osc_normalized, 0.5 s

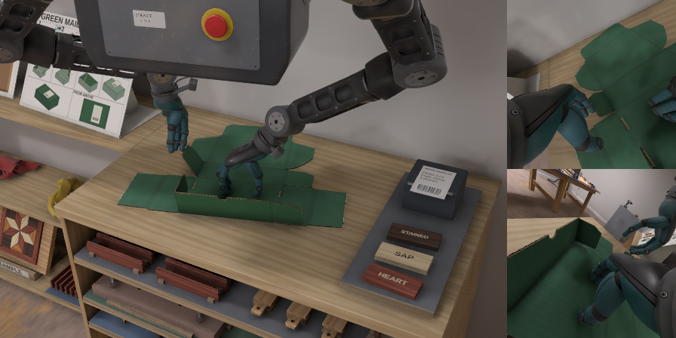R 312 44 17, 0 1 -100, -6 100 1, 63, tips 16 7 124, 21 86 126, 4 83 125, -12 86 122. L 351 225 91, -42 -4 -90, -90 -8 43, 51, tips 15 -14 124, 22 -79 126, 4 -80 125, -12 -81 122. Base. Camera -904 -357 897, 81 24 -54, 28 -96 -2

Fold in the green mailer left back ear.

[0.000, 0.000, 0.000, 0.000, 0.000, 0.000, -0.28, 0.000, 0.000, 0.000, 0.000, 0.000, 0.000, 0.000, 0.000, 0.000, 0.000, 0.000, 0.000, -0.002, 0.007, 0.002, 0.004, 0.005, 0.004, -0.09, 0.000, 0.000, 0.000, 0.000, -0.006, -0.007, 0.000, 0.000, 0.000, 0.000, 0.000, 0.000, 0.000, 0.000, 0.000]
